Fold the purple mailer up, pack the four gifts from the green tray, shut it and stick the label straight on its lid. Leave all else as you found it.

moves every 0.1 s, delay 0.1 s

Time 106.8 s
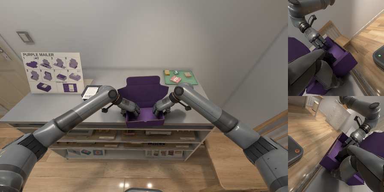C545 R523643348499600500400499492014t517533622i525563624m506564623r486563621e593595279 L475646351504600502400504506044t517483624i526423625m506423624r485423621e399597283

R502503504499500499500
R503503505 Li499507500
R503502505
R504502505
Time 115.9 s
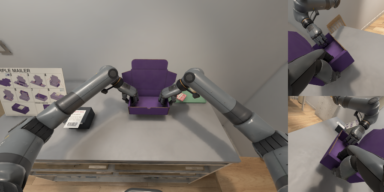C545 R529624352501600500400501506005t516536623i524557624m506559623r486559620e598588280 L476625360499600499400499506005t517462622i525441623m506441624r486442621e403588293

R500515500e500515500 L500515500e500515500
R500523500e500522500 L500523500e500522500
R500526500e499524500 L500526500e501524500
R500525500e499523499 L500525500e501523500
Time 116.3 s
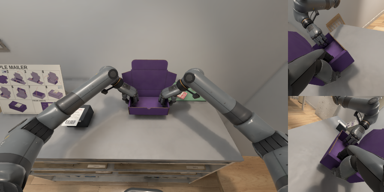C545 R529624352501600500400501505004t517537623i524557624m506559623r486560620e598587280 L476626360499600499400499507004t517462622i525441624m506441624r486442621e403587293

R499523500e500521500 L500522500e500521500
R499518499e501520501 L500517500e500520501
R500509499e501514501 L500509500e499514501
R500501500
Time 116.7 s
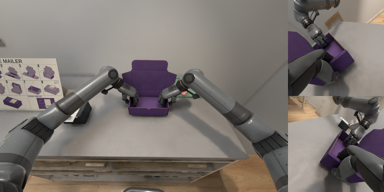C546 R529624352501600499400501505005t517537623i524557624m506559623r486560620e598588279 L476626360499600499400499506005t517462622i525441623m506441624r486442621e403587293

hold
hold
hold
R500508500 L500508500
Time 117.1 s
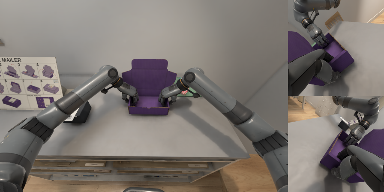C545 R529623352501600500400501505005t517537623i524557624m506559623r486560620e598588280 L476625360499600499400499506005t517462622i525441624m506441624r486442621e403588293

R500515500 L500514500
R500514500 L500514499
R500508500 L500508499m500503498r500500501
R500503499 L500503500
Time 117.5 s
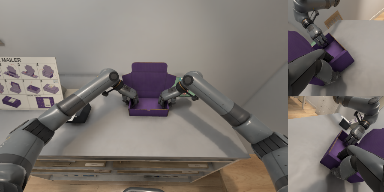C545 R529628352501600499400501505004t517537623i524557624m506559623r486560620e597590279 L476630360499600499400499506004t517462622i525441624m506441624r486442621e404590292

L501503500
R500503500 Lt503485495m500503499r500503499
hold
R500500501 L500500501r500505498
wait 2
